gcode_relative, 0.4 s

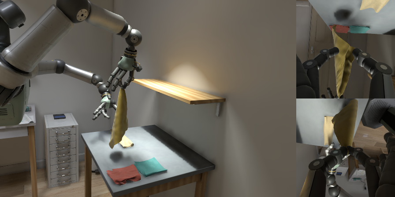R 555 -56 384, -8 21 -97, -93 -36 0, 0, tips 0 -5 143, 23 78 145, 0 6 147, -23 78 145. L 552 132 166, 1 -85 -53, 100 2 -1, 26, tips 0 23 145, 23 -101 131, 0 -21 146, -23 -103 129. Base. Camera 227 -1034 560, 42 88 -22, 91 -41 7

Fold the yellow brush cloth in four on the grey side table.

T1 G91 G1 X0.6 Y1.6 Z0.9 A-0.4 B-0.3 C12.7 S0.0
T2 G91 G1 X-0.6 Y-0.1 Z-0.1
